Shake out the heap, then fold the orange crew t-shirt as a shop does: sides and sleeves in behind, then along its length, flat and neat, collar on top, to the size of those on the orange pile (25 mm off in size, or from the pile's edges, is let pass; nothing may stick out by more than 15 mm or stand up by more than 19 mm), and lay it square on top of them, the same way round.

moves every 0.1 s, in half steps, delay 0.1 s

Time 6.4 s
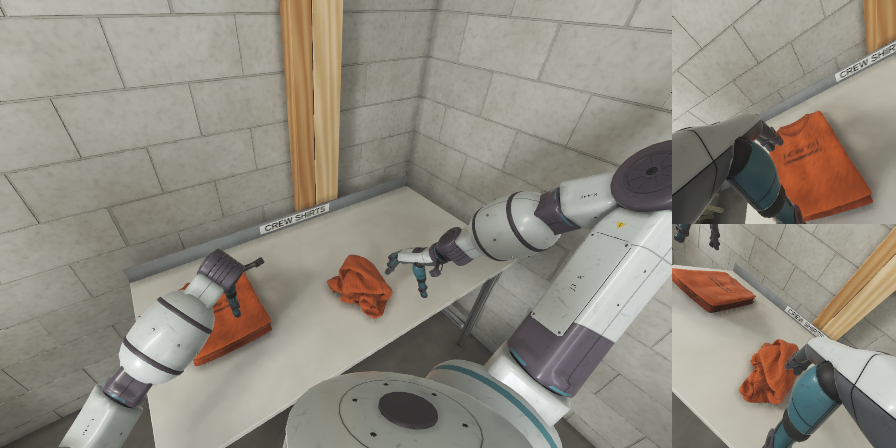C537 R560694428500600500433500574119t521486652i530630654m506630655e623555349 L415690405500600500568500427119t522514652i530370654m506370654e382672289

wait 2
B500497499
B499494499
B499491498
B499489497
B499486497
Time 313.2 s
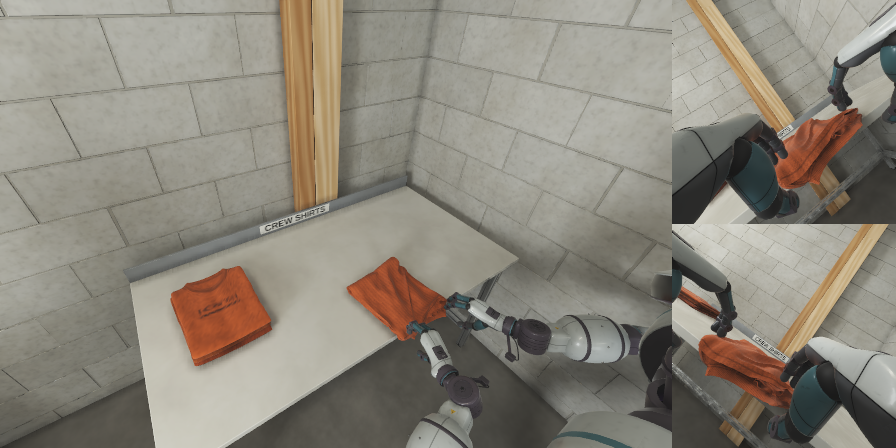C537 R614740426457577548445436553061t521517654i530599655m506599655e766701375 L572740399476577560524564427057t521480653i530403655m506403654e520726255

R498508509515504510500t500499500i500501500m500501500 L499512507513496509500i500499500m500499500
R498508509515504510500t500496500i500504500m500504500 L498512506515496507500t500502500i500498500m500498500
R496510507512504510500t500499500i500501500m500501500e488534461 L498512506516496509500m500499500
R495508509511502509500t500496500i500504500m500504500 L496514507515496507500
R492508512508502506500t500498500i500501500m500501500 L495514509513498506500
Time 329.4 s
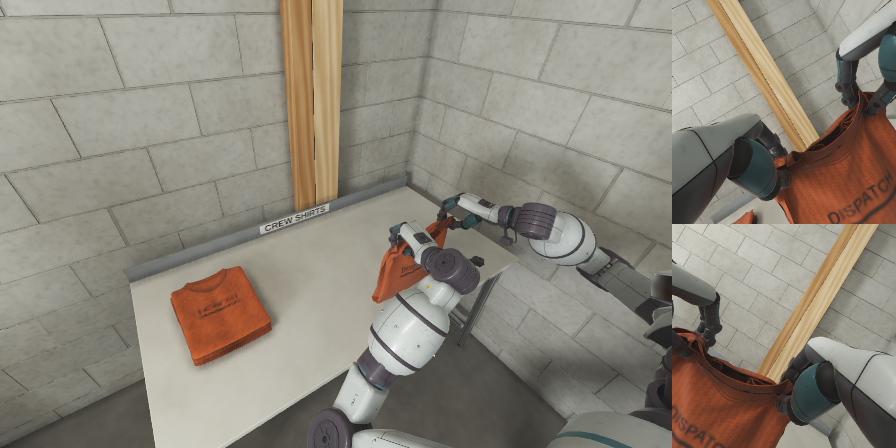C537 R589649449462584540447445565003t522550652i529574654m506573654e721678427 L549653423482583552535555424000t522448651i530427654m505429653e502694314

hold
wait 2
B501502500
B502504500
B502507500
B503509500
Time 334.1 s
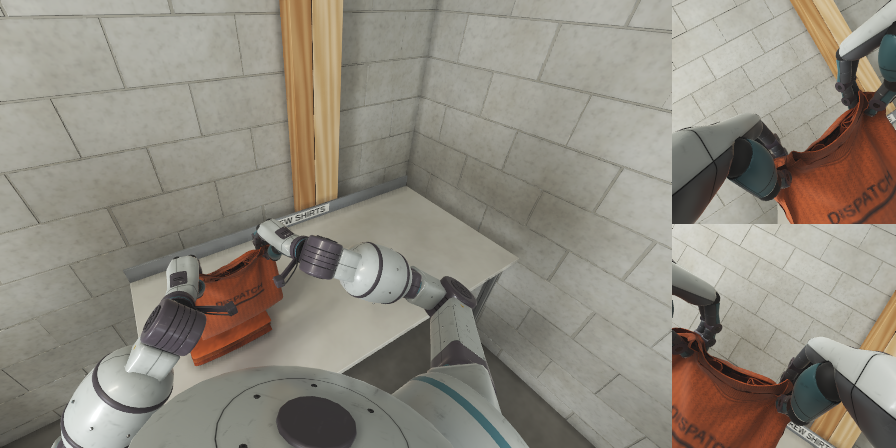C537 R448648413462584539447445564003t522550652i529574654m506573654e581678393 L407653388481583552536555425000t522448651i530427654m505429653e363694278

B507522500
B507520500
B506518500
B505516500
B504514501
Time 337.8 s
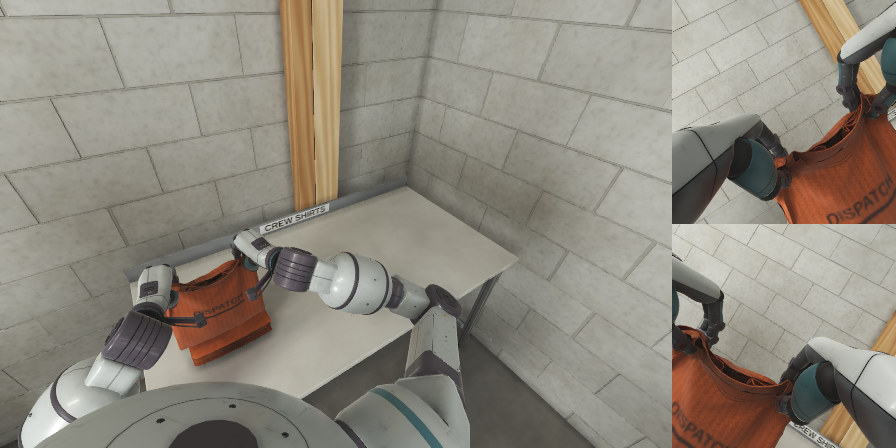C537 R436653408462584539446446565003t522550652i529574654m506573654e570679386 L395656382482584551535554424000t522448651i530427654m505429653e347696274

R510518498498500499500 L511514496
R510520498 L510514495498500499500
R510520498498500499500 L508516496
R508520496 L508516496497500500500
R507518498 L508514496
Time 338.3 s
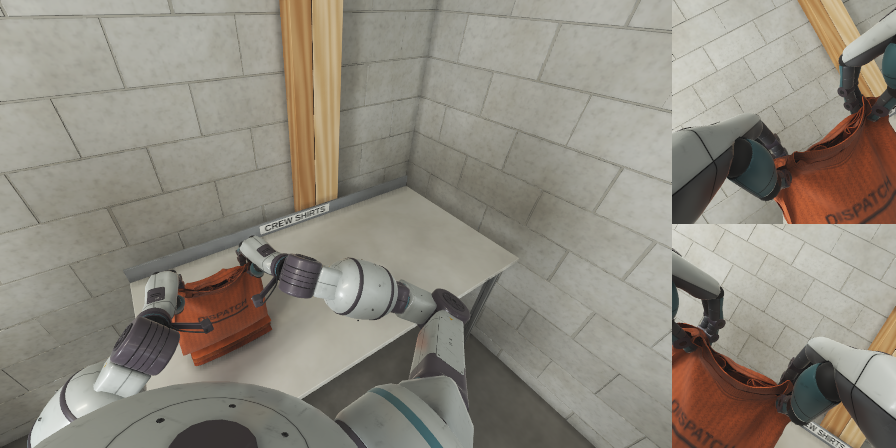C537 R439658407463585538446447566003t522550652i529574654m506573654e574680383 L398660381483585550536553423000t522448651i530427654m505429653e348699274

R504516498 L507512498
R503510500 L504510498
R501506498498500499500
R500502500
hold
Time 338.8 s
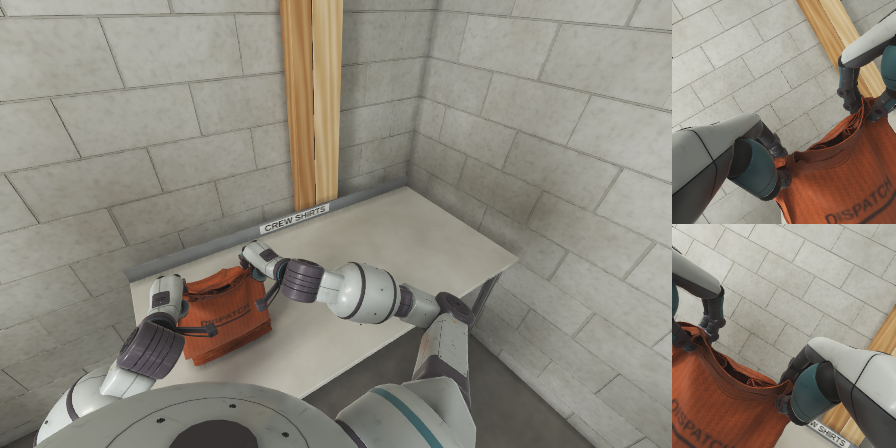C537 R440662406463585537446448566003t522550652i529574654m506573654e577681381 L399663381482585550536552423000t522448651i530427654m505429653e349700273

hold
hold
hold
hold
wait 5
R504498501 L506498500
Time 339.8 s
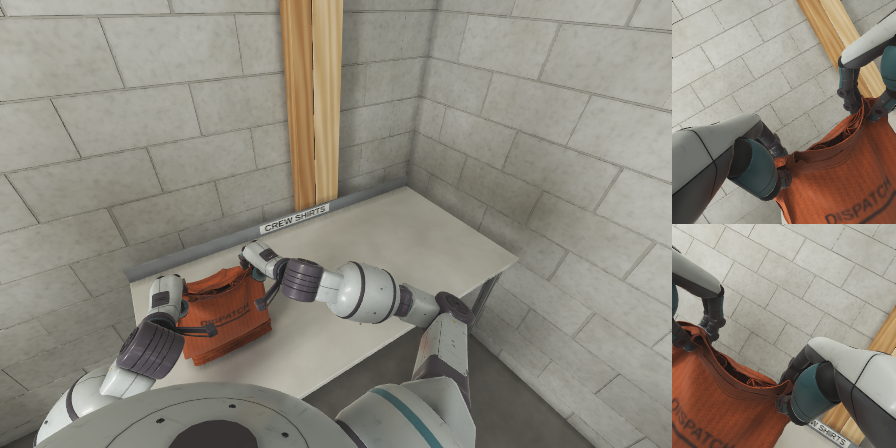C537 R440662407463585537446448567003t522550652i529574654m506573654e577681381 L399663381482585550536552423000t522448651i530427654m505429653e349700273

R507496501 L508496499
R512496502 L514496499
R513498503 L517496499
R512498505 L517498499
R509498505 L513500500e502496510
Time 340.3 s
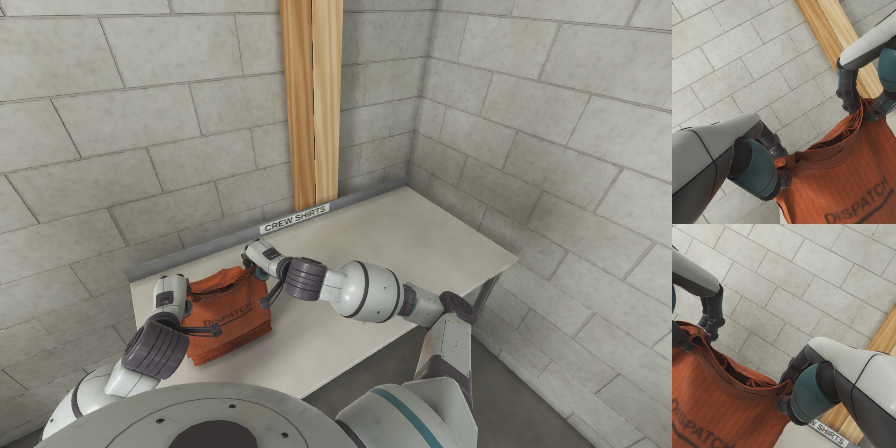C537 R442661407464586537446448567003t522550652i529574654m506573654e579680381 L402662381483585550536552423000t522448651i530427654m505429653e350700275

R507500504 L507502501498500499500
R505504504e513492498 L504504501
R503510503498500499500 L502510501498500499500
R502516504 L502516501498500499500
R499516504497500500500 L500516503497500497500
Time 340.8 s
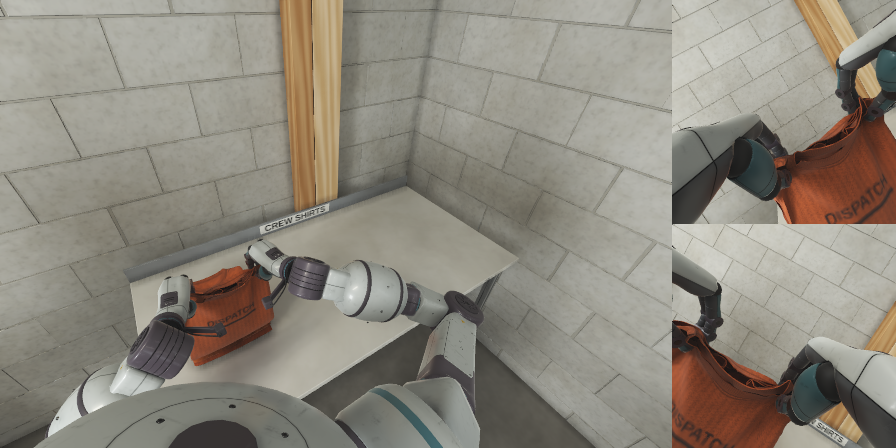C537 R443663408464586536446449567003t522550652i529574654m506573654e582679380 L404664381483586549536551422000t522448651i530427654m505429653e351700276

R496514505496500499500 L499512504
R495510506497500497500 L495508506497500497500
R494508508497500497500 L494508508497500497500
R492506512497500497500 L492508509497500497500
R491506513497500497500 L491508513497500497500
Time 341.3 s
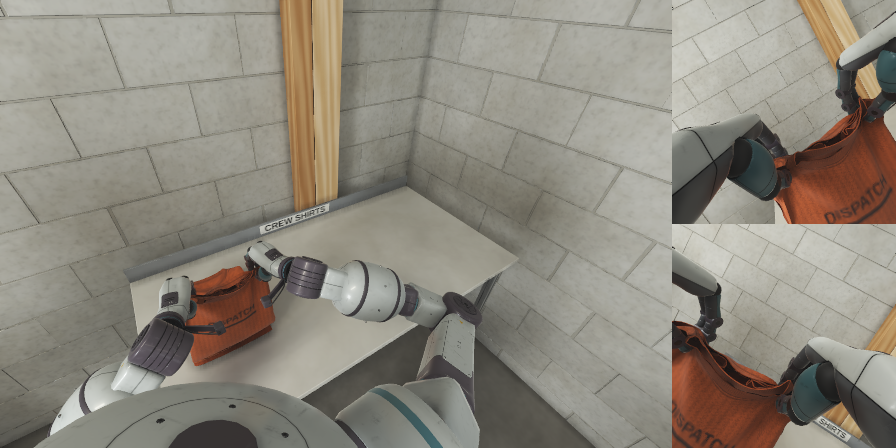C537 R442666410465587534445452568003t522550652i529574654m506573654e581680380 L403667382485587546537548421000t522448651i530427654m505429653e352702276

R490506515497500497500 L490506515497500497500
R488506514497500497500 L490504515497500497500
R490506515497500497500m500493497 L491504513496500499500
R490506512496500499500 L491506513496500499500
R492506512496500499500 L491506513497500497500
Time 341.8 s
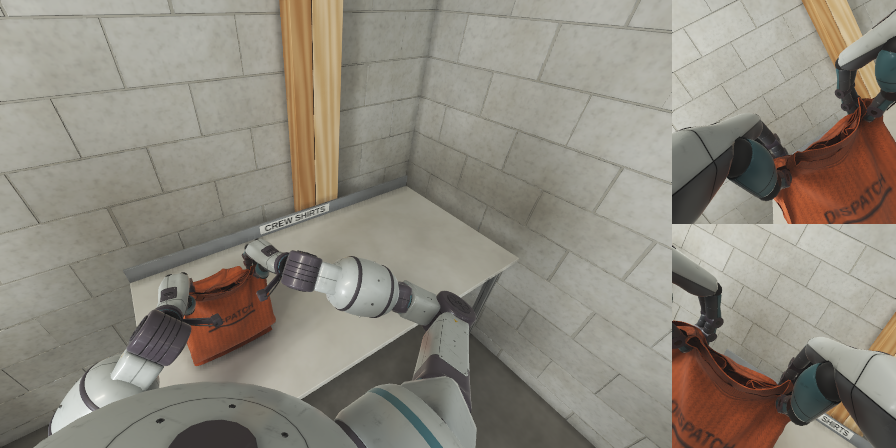C537 R440668413467589531444455570003t522550652i529574654m506573654e578680381 L401668386486589543538545419000t522448651i530427654m505429653e352701277

R492506512497500497500 L490506512e496494499
R492504512i500486495 L491506511497500497500t502482493
R491504511497500497500 L491506511
R491506511 L492504512497500497500
R491506511497500497500 L492506512m501505498
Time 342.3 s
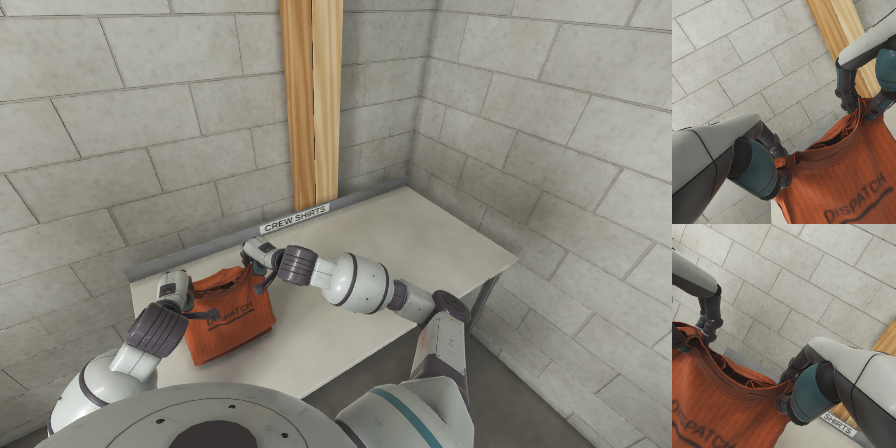C537 R438669416469591528443458571003t522550652i530574654m506573654e575681383 L399670389488591541539542418000t522448651i531427654m505429653e352700277

R492508512 L491506511497500497500
R491506513496500499500 L491506511
R491506513 L490504512497500497500
R492504512497500497500 L491506513
R491506511 L492506512498500499500
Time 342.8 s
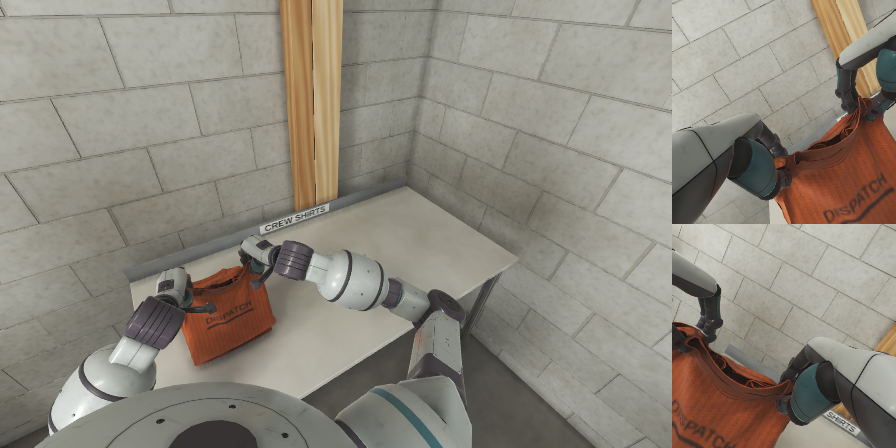C537 R436671419470592526443461572003t522550652i530574654m506573654e572682384 L396672392490592538540539417000t522448651i531427654m506429653e352700278

R492504509498500499500 L495504509498502499500
R495504506498500499500 L494504508
R498502506 L495502506498500499500
hold
R499500502
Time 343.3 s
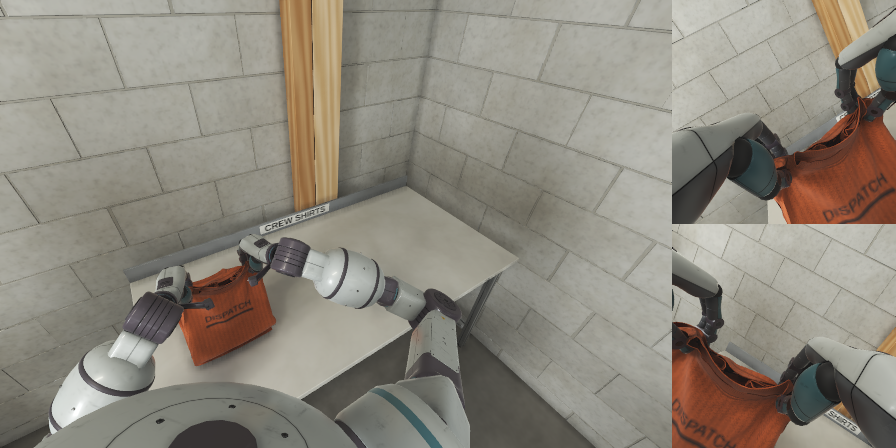C537 R434672421471593524442463573003t522550652i530574654m506573654e569682385 L395673394491593537540537416000t522448651i531427654m506429653e352700279

hold
hold
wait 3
R498502506498500499500 L496502505498500499500
R492504512496500499500 L491504511496500499500
R487508518494500498500 L486508517494500498500
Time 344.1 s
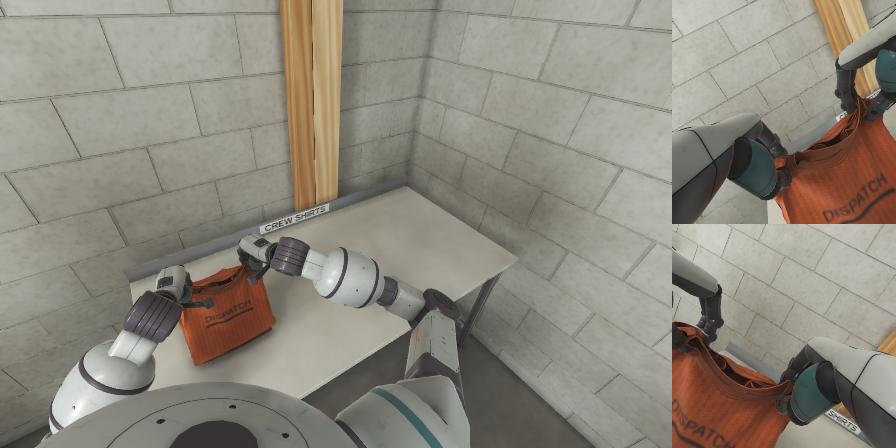C537 R434673422472593524442464573003t522550652i530574654m506573654e569682385 L395673395492593536540536416000t522448651i531427654m506429653e352700279

R483510523495500496500e481496510 L483510523495500496500
R482512524495500496500e478494510 L482512524495500496500
R481512526495500496500 L481512526495500496500
R481512526494500498500 L481512526495500496500
R481514526493500496500 L482514524495500496500
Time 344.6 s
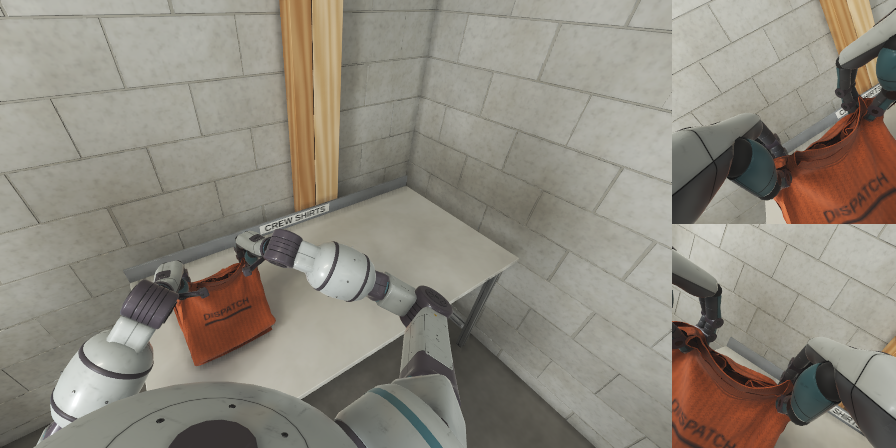C537 R430676428475595519441469575003t522550652i530574654m506573654e564681387 L390676401494595531541531414000t522448651i531427654m506429653e353699282

R481516526494500495500t502520492 L481514526495500496500e498490509
R482516524495500496500 L481514526494500495500
R482514524494500498500 L482514524494500495500
R484514525494502498500 L483514523495500496500
R484516525495502496500 L483516523494500498500
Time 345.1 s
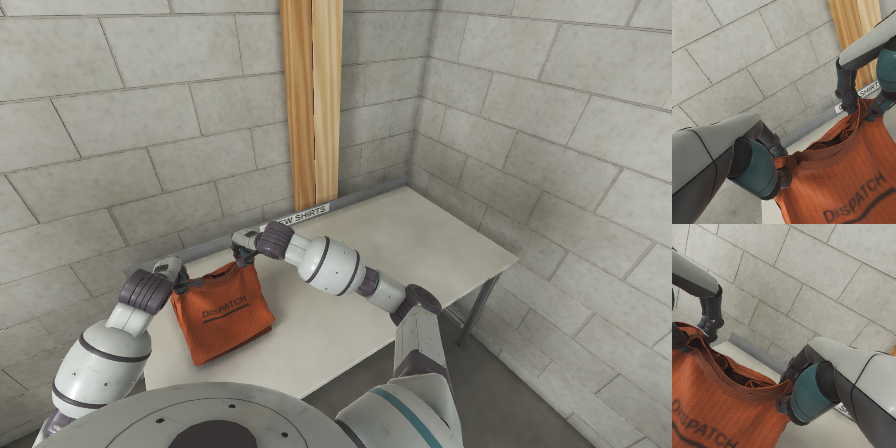C537 R425680434478597513440476576003t522550652i530574654m506573654e557682389 L386680407498597526542524413000t522448651i531427654m506429653e353697284

R483518523495500496500 L482518524494500498500
R482518521495500496500 L482518524495500496500
R483518523495500496500 L483518523495500496500
R483518523495500496500 L485518521495500496500
R483518523494500498500 L485518521495500496500
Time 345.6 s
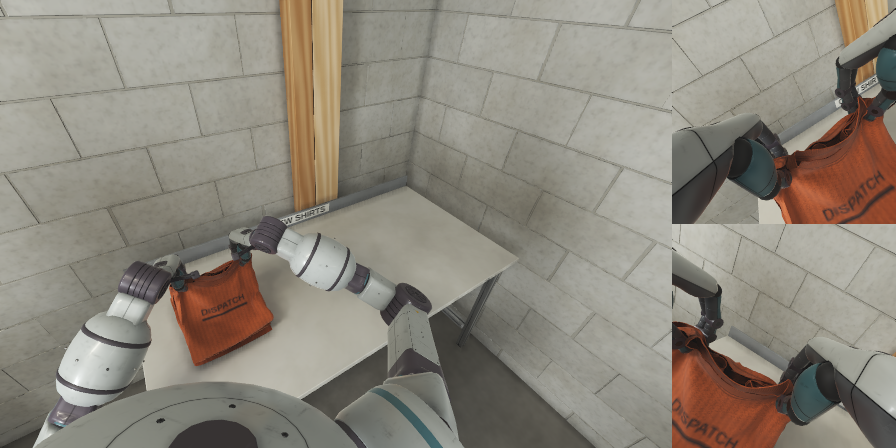C537 R421685440481598508439482577003t522550652i530574654m506573654e550682391 L382685413501598520543518411000t522448651i531427654m506429653e355696287

R483522523494500498500 L482520521495500496500
R483522523495500496500 L482520521494500498500i499514495
R483522523495500496500 L483522520494500498500
R485520521495500496500 L485522521495500496500
R485522521494500498500 L485522521495500496500
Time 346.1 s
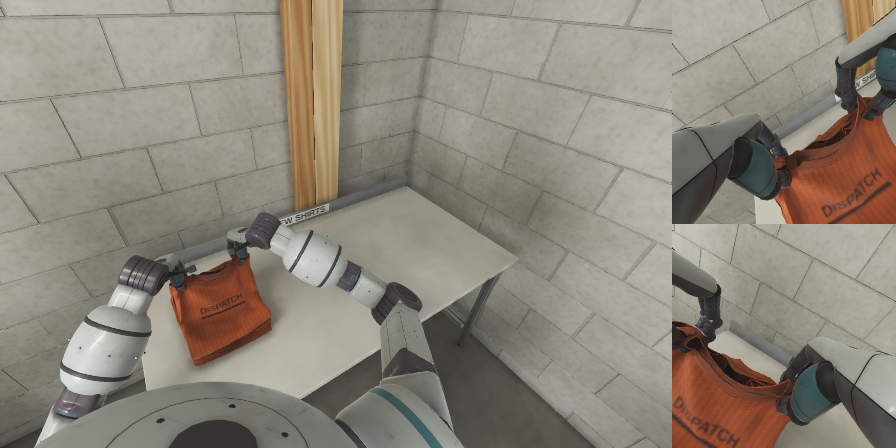C537 R417690446484599503439488578003t522550652i530574654m506573654e544683392 L377691419504599515543512411000t522448651i530427654m506429653e356695290

R483522520495500496500 L486522520495500496500
R485524521495500496500 L484522518495500496500
R486524520495500496500 L484524518495500496500
R486524520494500498500e479494503 L483522520495500496500
R486524520494502498500 L486524520494500498500
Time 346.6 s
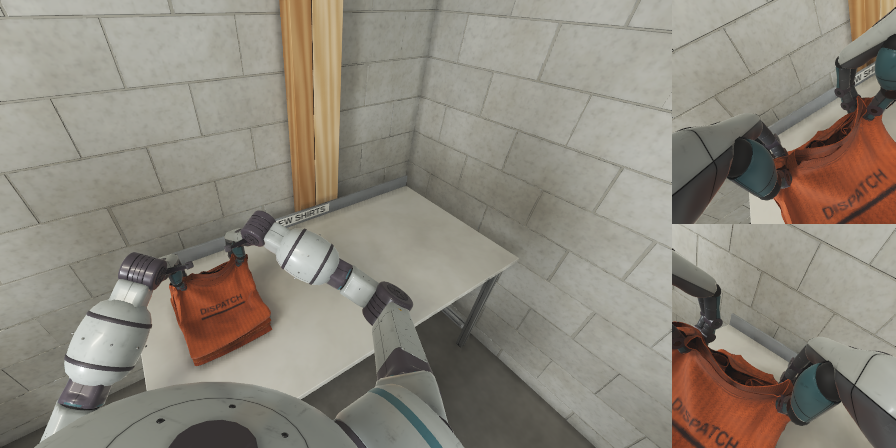C537 R413697451488599498438494578003t522549652i530574654m506573654e537683392 L374697424508599510544506410000t522448651i530428654m506429653e358694293

R486522520495502496500 L488522521494500498500i499514495
R484526518495500496500 L489524519495500496500
R486524520495500496500 L484524518495500496500
R487526518495500496500 L484526518495500496500
R486526517495500496500 L487526518495500496500
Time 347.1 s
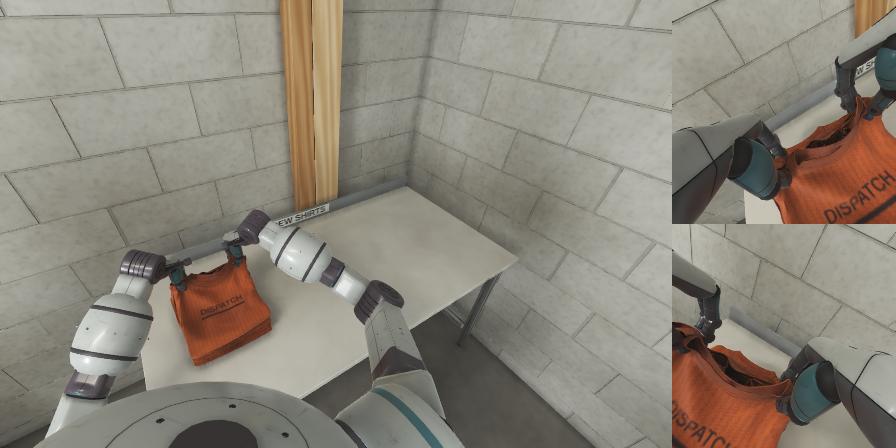C537 R410703456491599492439500579003t522549652i530574654m506573654e531682393 L370703429511599504544499410000t522448652i530428654m506429653e360693297

R487526518495500496500 L487524518495500496500
R487526518494500498500 L486526517494500498500e502490513
R486526517494500498500 L486526517494500498500e502490513
R489526517495500496500 L489524517497500497500e505492512
R490522515497500497500 L490520515497500497500
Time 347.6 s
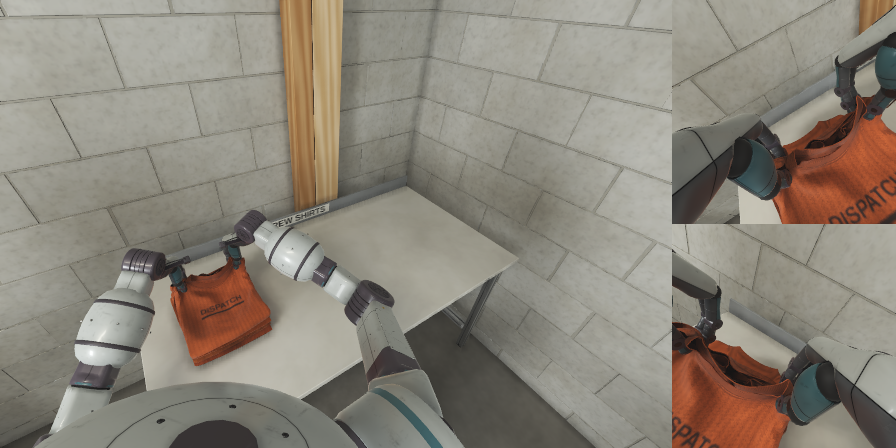C537 R406710461494599487439507579003t522549652i530574654m506573653e524682393 L367710433514599499543493410000t522448652i530428654m506429653e362691301

R491518511497500497500 L494516510497500497500
R494514508 L495514506
L496506505
hold
R500500500
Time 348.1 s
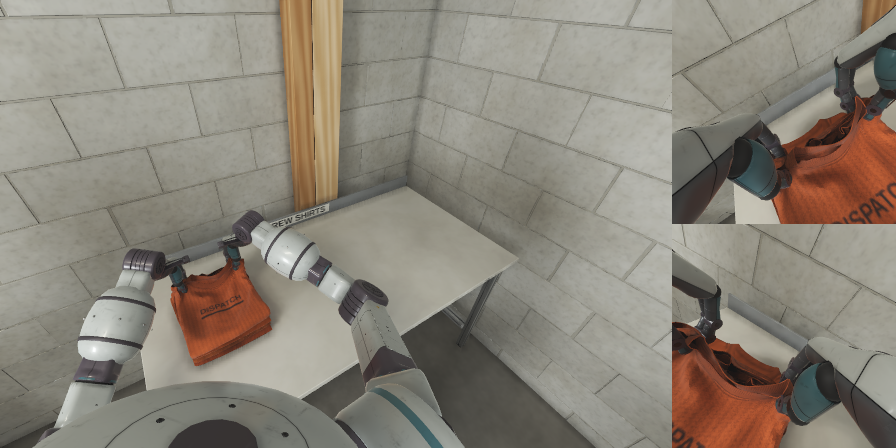C537 R405714463495599485439509578003t522549652i530574654m506573653e520682393 L366714435515599497543491410000t522448652i530428654m506429653e363690303

hold
hold
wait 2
R499502502498500499500 L499504502498500499500
R497506503497500497500 L496508505
R495510506497500497500 L495510506497500497500
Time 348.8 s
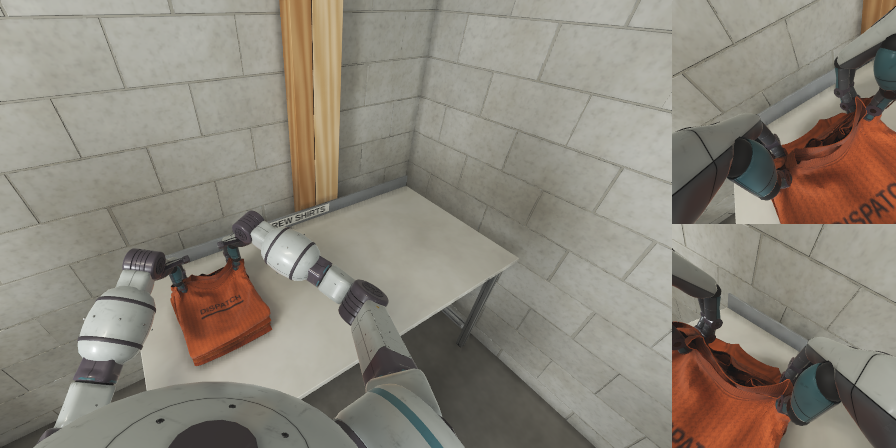C537 R405714463496599485439509578003t522549652i530574654m506573653e519682393 L366714435516599497543491410000t522448652i530428654m506429653e363690303

R495514509497500497500 L494512508496500499500t502481492
R495514509497500497500 L495514509494500498500
R495516509494500498500 L497516510495500496500
R495516509494500498500 L494516510495500496500
R494516510495500496500 L492516509
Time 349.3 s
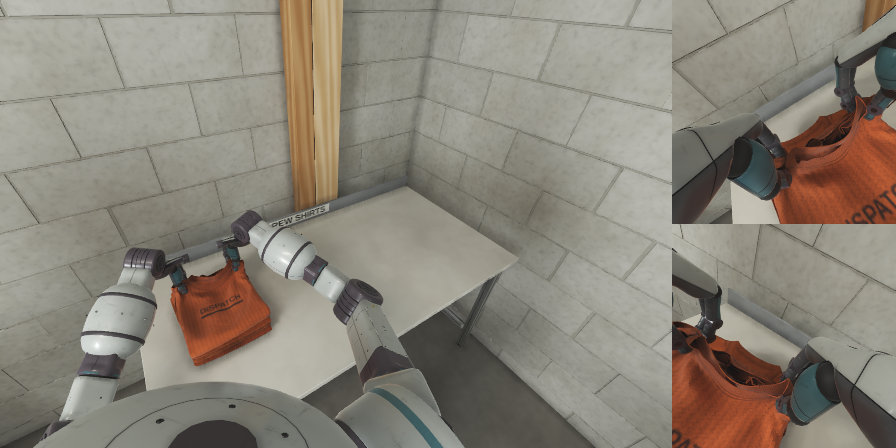C537 R404717465498598481439514578003t522549652i530574654m506573653e515681393 L364717437518598493543486411000t522448652i530428654m506429653e365688306

R494516510 L492516509497500497500
R495516509497502497500 L495518509495500496500
R495518509495500496500 L494516510494500498500
R494516510495500496500 L495516512496500499500
R494516510495500496500 L492516512495500496500i499514495
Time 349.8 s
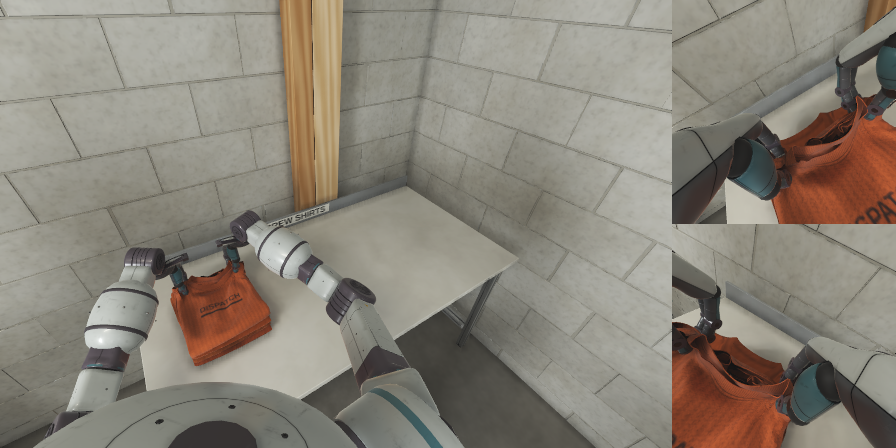C537 R403722467501597477439519577003t522549652i530574654m506573653e510679393 L363722439521597489542481411000t522448652i530428654m506429653e368686310

R494518510494500495500 L492518509494498495500
R492518509494500495500 L492516509493500496500
R492516509494500495500 L494516510494500498500
R495514509495500496500 L494514510494500498500
R495514506495500496500 L496514507495500496500
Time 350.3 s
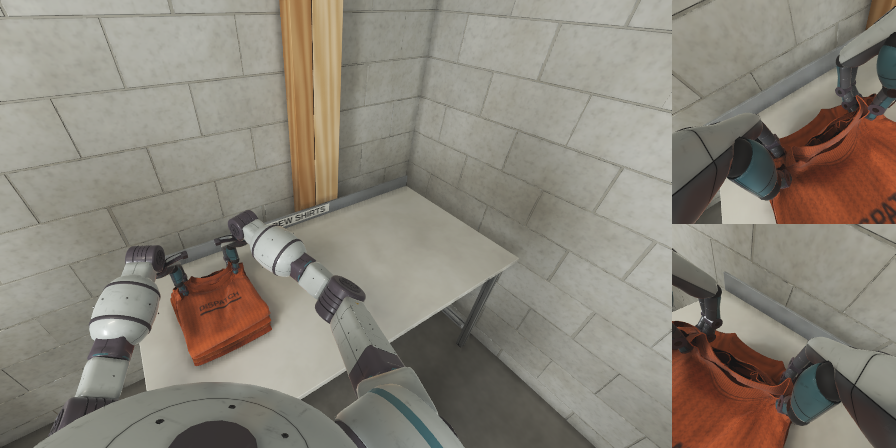C537 R401726470504596471440526576003t522549652i530574654m506573654e502676393 L361726442524596484542475413000t522448652i530428654m506429653e371681315

R496514507497500497500 L495512506497500497500
R495510506497500497500 L495510506498500499500
R497506503 L497506503497500500500
hold
hold
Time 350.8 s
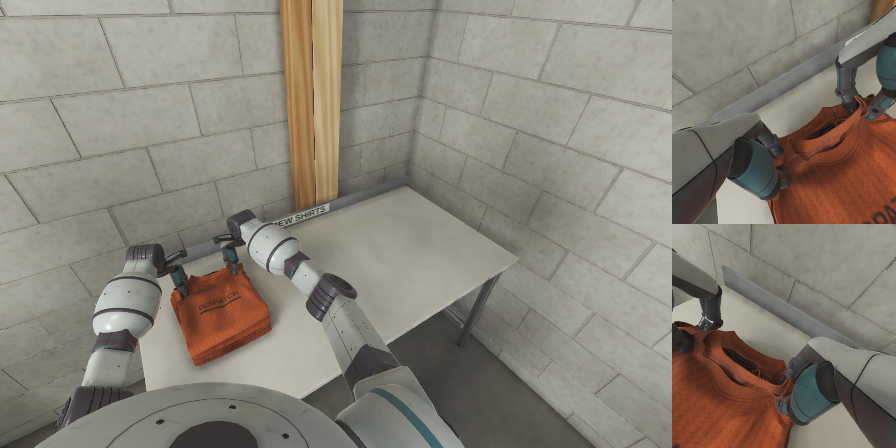C537 R400728471507594468441530575003t522549652i530574654m506573654e496674392 L360728443526594480541470414000t522448652i530427654m506429653e374678319

hold
hold
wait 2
R499502502502500501500t502519493 L500502503502500501500t502483493i500513495
R497500503503500503500t502515495i500490497m500495498 L499502504504500501500t501485495i500512496m500503499
R497500503505500504500t501511497i500492498m500496499 L497502503504500501500t501491496i500509497m500502499
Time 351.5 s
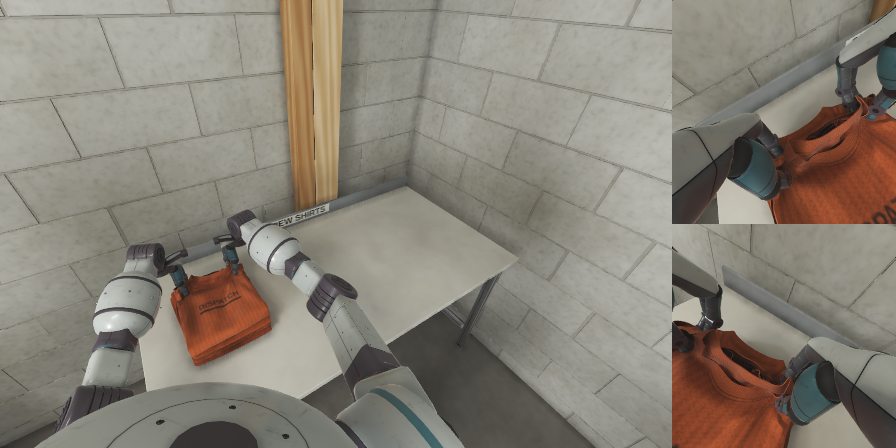C537 R400728471506595469441529575004t522549652i530574654m506573654e497674392 L360728443526595481542471414000t522449652i530427654m506429653e374678319

Rt501509497i500493498m500497499 L497502503503500503500t500501500i500503499m500499500
R497502503503500503500t500505498i500495498m500497499 L499502504505500504500t499508501i500499500m500497501
R496500505503500503500t500499500i500497500m500499500 L499500504506500502500t499508501
R497500503505500504500t500492501i500502500m500503500 L497500503506500502500t499510501i499496501m500496501
R497498503505500504500t499494501i499500500m500501500 Lt500507501i500498500m500498500
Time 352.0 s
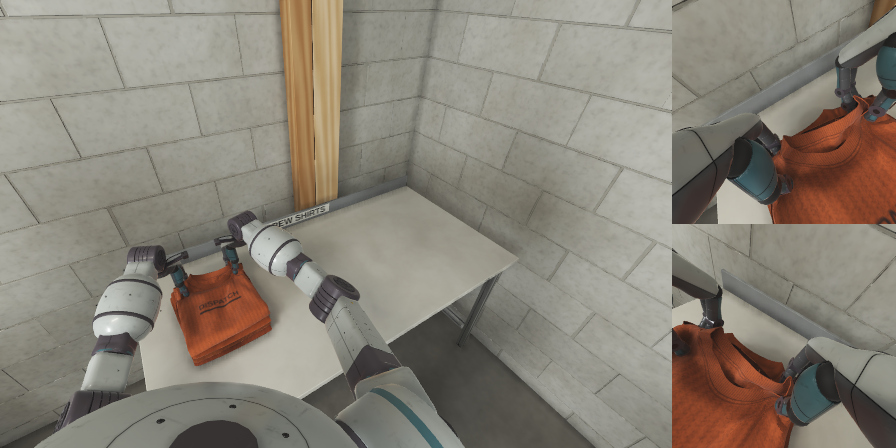C537 R400728472504596471440525576007t522546653i530575655m506574655e498676392 L360728444524596484542475413010t521457653i530427654m506426654e373680317

R499500502506500502500t499491501i499504500m500504500 L499500502505500504500t500505500i500496500m500496500
R497498503506500502500t500495500i500501500m500501500 L499498504505500504500t500501500i500498500m500498500
R499500502505500504500t500493500i500503500m500504500 L497500503505500504500t500503500i500496500m500496500
R497498503505502504500t500500499i501500500m500501500 L497498503506500502500t500501500i500498500m500498500
R497500503505500504500t500498500i500503500m500504500 L499500502506500502500t500504500i500496500m500496500
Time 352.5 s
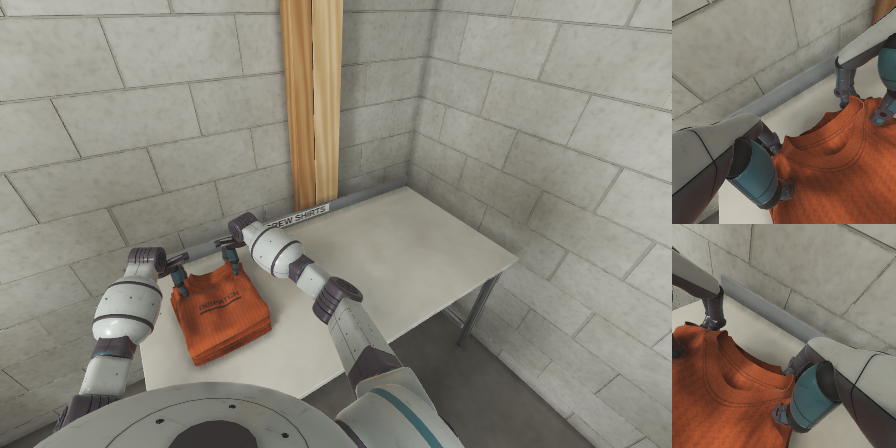C537 R399728472501597476439520577022t521536653i530578655m506578655e501677392 L359728445521597488543480412022t521463653i530421654m506421654e372682316

R497496503506500505500t501500500i500502500m500502500 L499498504506500502500t500501500i500498500m500498500
R500498503506500505500t500496500i500505500m500505500 L499498504505500504500t500504500i500496500m500496500
R499498502505500504500t500499500i500501500m500501500 L499498504506500505500t500502500i500498500m500499500
R496500502505500504500t500496500i500504500m500503500 L500498503506500505500t500505500i500496500m500496500
R496500502506500502500t500499500i500501500m500501500e512500502 L499498502506500502500t501501500i500499500m500499500
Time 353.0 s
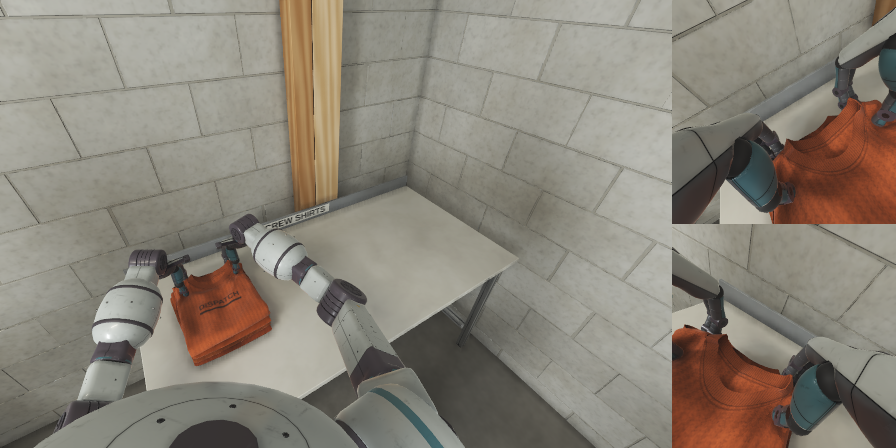C537 R398727473498598481439514578028t521534653i530582655m506582655e504679392 L359727447517598494543486411030t521467653i530417654m506417654e371684314

R497500503506500502500t500495500i500505500m500504500 L497498503506500502500t501504500i500496500m500496500
R497496503505500504500t500499500i500501500m500501500 L497498503505500504500t500501500i500498500m500498500
R500498503505500504500t500496500i500504500m500504500 L497500503505500504500t500505500i500495500m500495500
R499500504t500499500i500501500m500501500 L497500503t500502500i500499500m500499500
R496498505503500503500t500496500i500504500m500504500 L497498503503500503500t500504500i500496500m500496500
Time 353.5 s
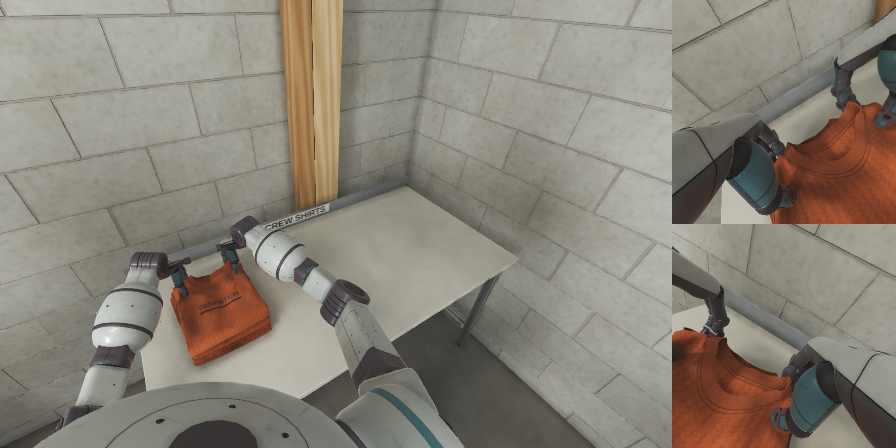C537 R398727474495599486439509579036t521530653i530587655m505587655e506680392 L358727447515599498543492410040t521472653i530412654m506411654e370686312

R495498503503500503500t500499500i500501500m500501500 L498498506t500502500i500499500m500499500
R497498503503500503500t500496500i500504500m500504500 L499498504504500501500t500505500i500496500m500495500
R497498503503500503500t500499500i500501500m500501500 L499498504504500501500t500502500i500499500m500499500
R497498503t500496500i500504500m500504500 L497498503503500503500t500504500i500496500m500496500
R497498503504500501500t500498500i500501500m500501500 L497498503503500503500t500501500i500498500m500499500
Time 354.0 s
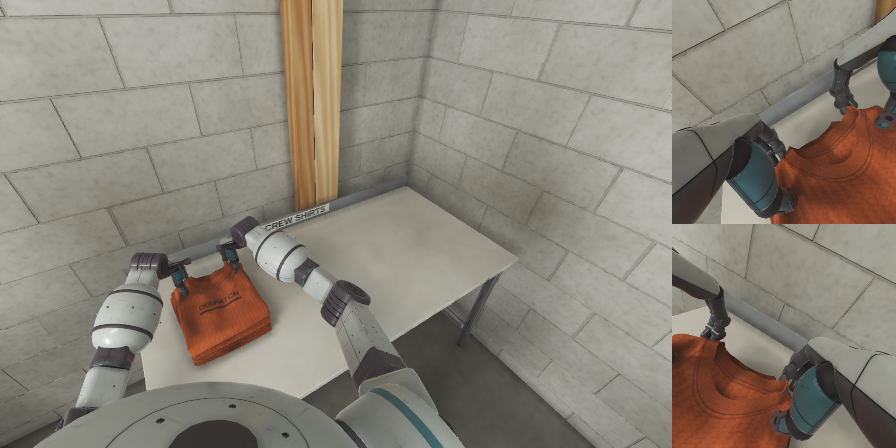C537 R397726476493599488439505579043t521527653i530590655m505590655e507681392 L358726449513599501544495410048t521476653i530408655m506408654e370686311

R497498503t500495500i500504500m500504500 L499498504t500504500i500495500m500496500
R497500503503500503500t500499500i500501500m500501500 L497500503503500503500t500501500i500499500m500499500
R497498503503500503500t501496500i500503500m500504500 L499498504t500504500i500496500m500496500
R497498503503500503500t501499500i500501500m500501500 L497500503503500503500t501502500i500499500m500499500
R497498503503500503500t500496500i500504500m500504500 L499498504t501505500i500496500m500496500
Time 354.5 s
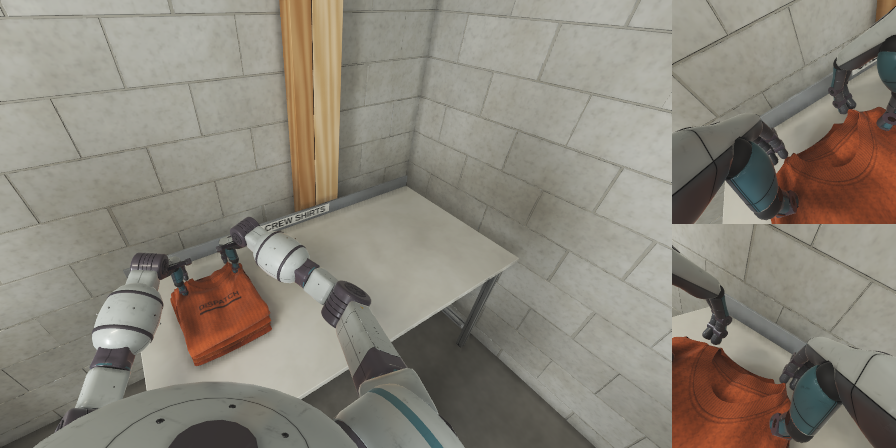C537 R396726477492599491438502579052t521522653i530594655m505595655e507681392 L357726450511599503544498410057t521480653i530403655m506403655e370687311

R497500503t500499500i500501500m500501500 L499498504504500501500t500501500i500499500m500499500
R497500503503500503500t500496500i500504500m501504500 L498498506504500501500t500504500i500496500m500496500
R496498505t500493500i500506500m501506500 L497500503503500503500t500506500i500494500m500494500
Rt500490500i500509500m500509500 Lt500507500i500494500m500493500
Rt500493500
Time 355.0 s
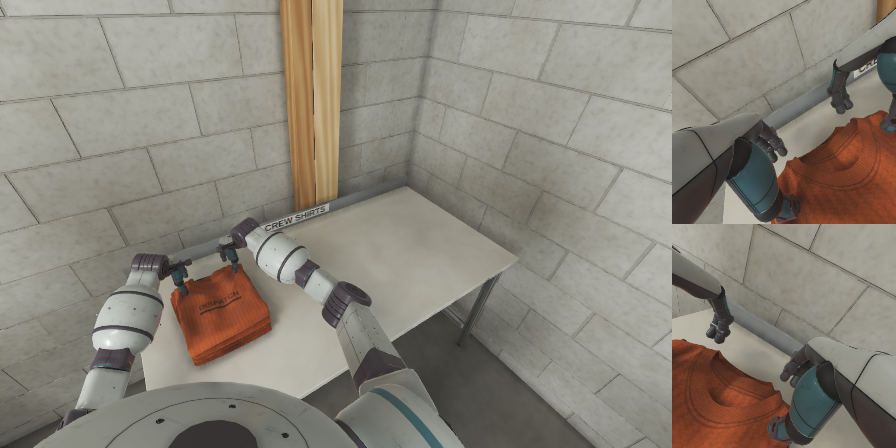C537 R395725478490599493438499579065t521516653i530601655m506601655e507682392 L357725451510599506543501410069t521487653i530397655m506397655e370687311

hold
hold
R503482500 L498482499
R504464501 L497464497e486484501
R506444502 L494444495
R510438501502500501500 L495438490
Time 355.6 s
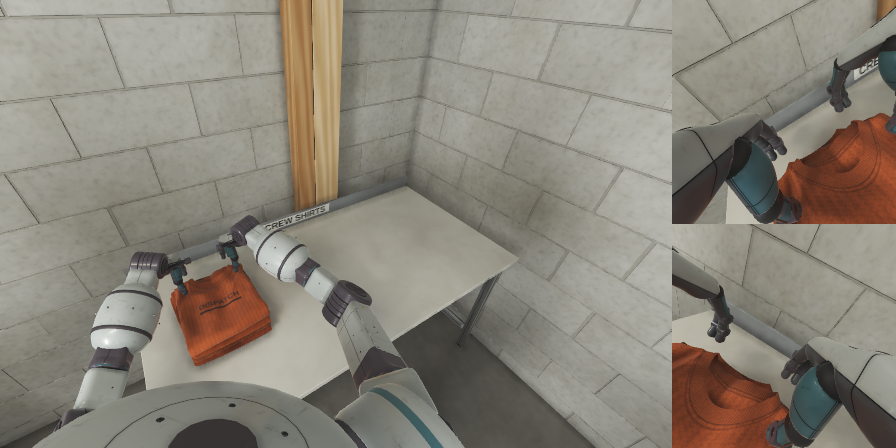C537 R396722478490599493439499579075t521511653i530606655m506606655e508680392 L356722451510599506544501410075t521490653i530395655m506394655e369686310

R517434496504500501500 L496434483502500501500
R526438488506500502500 L499436473506500502500
R535440474506500505500e563498509 L505440460507500504500
R545440462508500506500 L511442447509500505500
R554444452508500506500 L516446438508500506500
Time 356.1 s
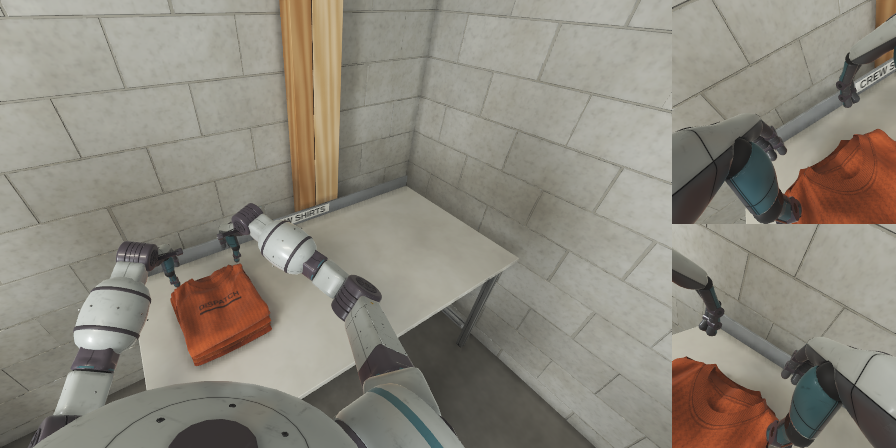C537 R401706475488599498439494579075t521511653i530606655m506606655e517678395 L356706445508599510544506410075t521490653i530395655m506394655e363685306

R558450447506500505500 L519450432506500505500e464518443
R558460447506498505500 L520460430506500505500
R557466449506498505500 L518466429507500504500
R557474451505500504500 L519476432506500502500
R556476453505500504500 L517476433505500504500
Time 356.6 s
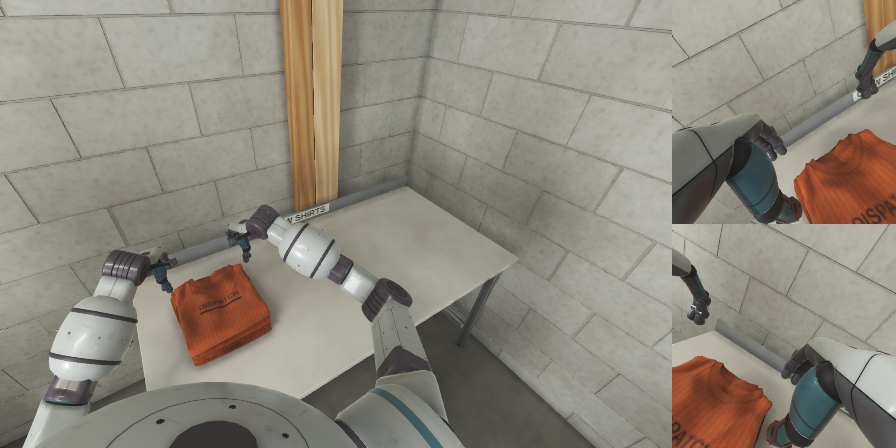C537 R414694462483598506439485578075t521510653i530606655m506606655e539681393 L360694428502598518543515411075t521490653i530395655m506394655e354691291

R556478453505500504500 L519478432505502504500
R557482451503500503500e574496487 L521480429505502504500
R558482450503500503500 L521482426503500503500
R561482450505498504500 L521484426503500503500e478510445
R562486448505498504500 L521484426505500504500e478508442
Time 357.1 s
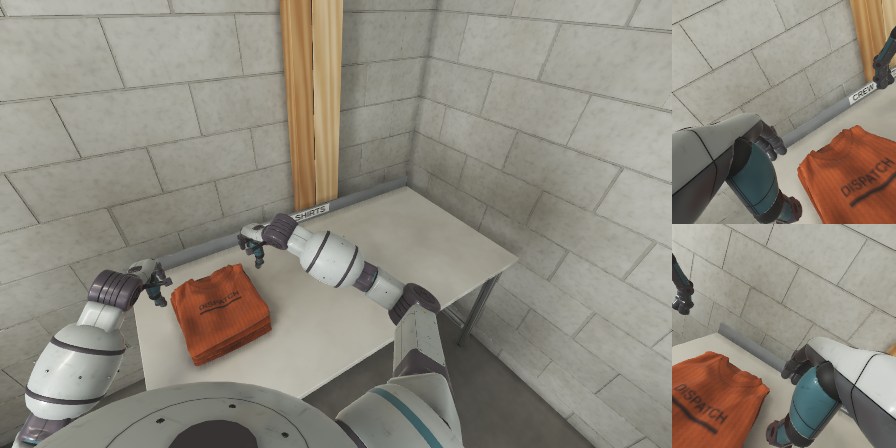C537 R429687450479597512440478577075t521510653i530606655m506606655e558681389 L364688410499597524542522412075t521490653i530395655m506394655e348696277

R562486448505500504500 L523488423505500504500
R561488447505500504500 L523488420505500504500
R562492448505500504500 L525492419503500503500
R561494450503500503500 L523494423503500503500
R554496454503500503500 L523498430503500503500
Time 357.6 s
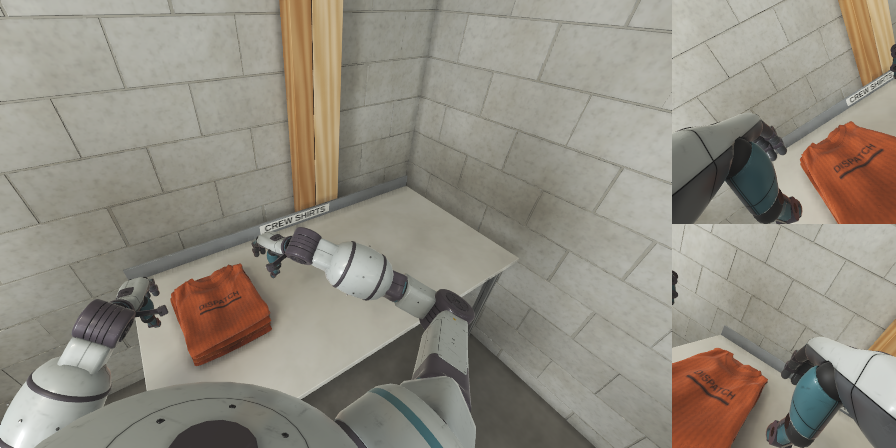C537 R444684436475595517441471575075t521510653i530606655m506606655e579679381 L370684390495595530542529414075t521490653i530395655m506394655e344700261

R542500462e562472476 L518500445503500503500
R533502473502498501500 L512502458
R519502484 L505502478
hold
L500500500
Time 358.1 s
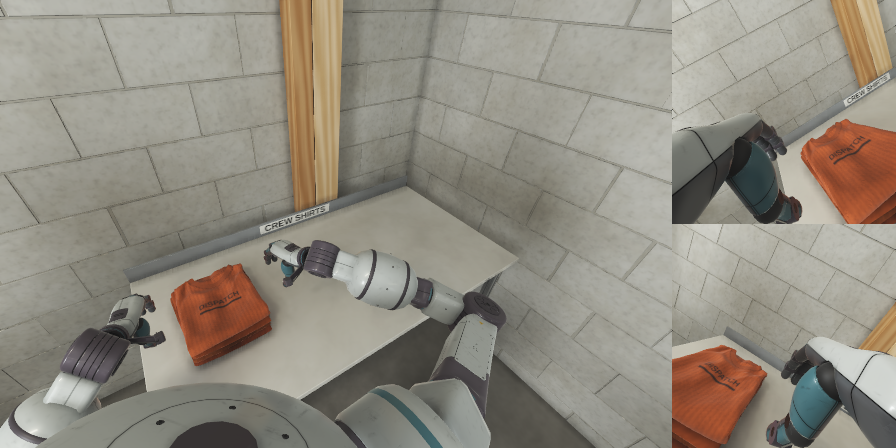C537 R455683426473594520441468574075t521510653i530606655m506606655e593673375 L374683376494594533541532415075t521490653i530395655m506394655e342702250

hold
L500500500
hold
R503500500
hold
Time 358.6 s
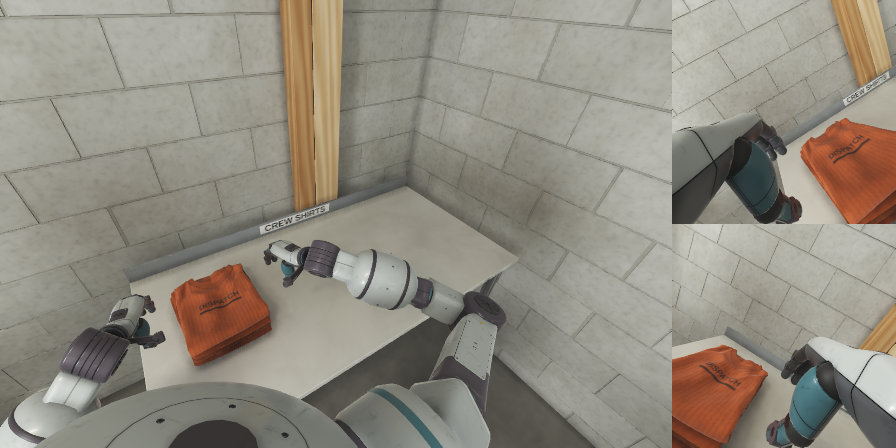C537 R454683427474594519441468574075t521510653i530606655m506606655e593673375 L374683376494595532541532414075t521490653i530395655m506394655e342702250

R502500501
hold
hold
R489500507500500497500m500499500 L498502514498500499500t500499500m500501500
R474504515497500495500t500501500i500499500m500498500 L495504530496502499500i500501500m500502500e498490527
R459508523494498492500 L492508546491502498500
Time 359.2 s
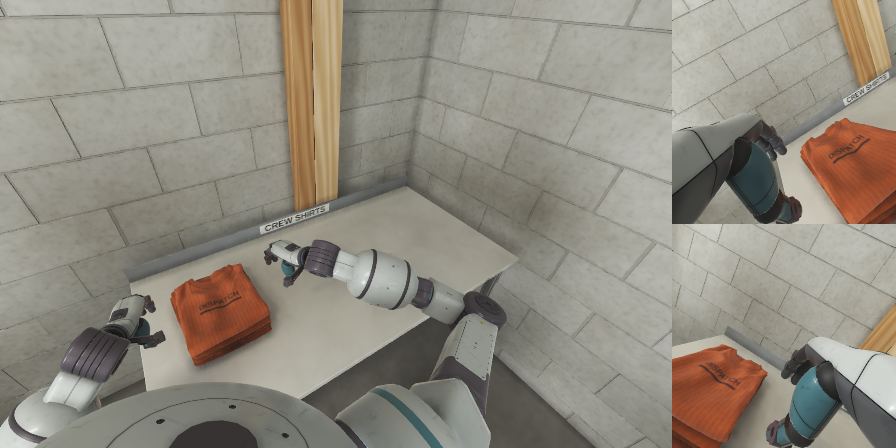C537 R454683427474595519441469574075t521510653i530606655m506606655e592674375 L374683377494595532541531414075t521490653i530395655m506394655e342702251

R451512530493498489500t500502500 L490510555490502499500t500498500i500502500
R447512531493498489500t500502500 L492516562488502498500t500496500
R446516530493498489500t500506500i500497500m500498500 L489516562488502498500t500498500m500502500
R449518530492498488500t500502500 L491518560488504498500t500497500i500502500
R449522530492498488500t500503500 L491522560488504498500t500494500i500505500m500503500
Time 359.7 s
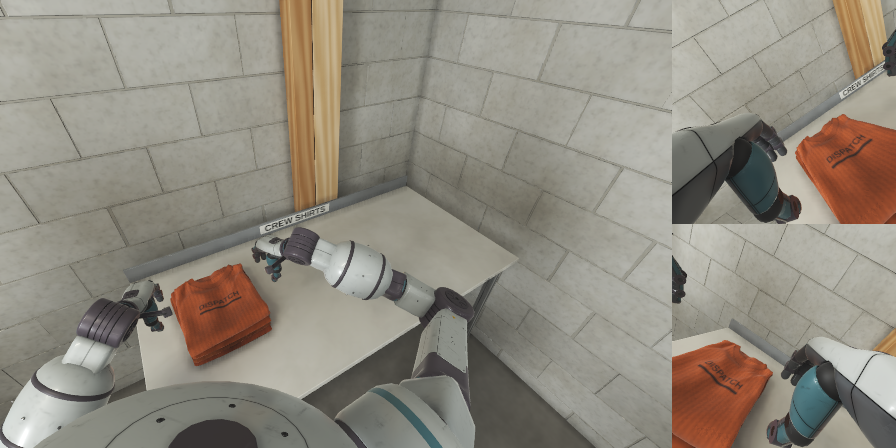C537 R443687434482598513437479575070t521514653i530604655m506604655e574679384 L372687391496597522540522411069t521486653i530397655m506396655e344699265

R449524530492498488500t500499500m500498500 L489524559487502497500t500499500i500501500m500501500
R451526530493498489500t500502500i500499500 L491528558487502497500t500496500i500502500m500502500
R454528529493498489500t500506500i500496500m500498500 L493528554488502498500t500501500i499500500
R455530528493498489500t500502500i500497500m500498500 L493530552490502499500t499500500i500501500m500502500
R455528528493496489500t500502500 L491530550488502498500t500501500i500501500e513482540
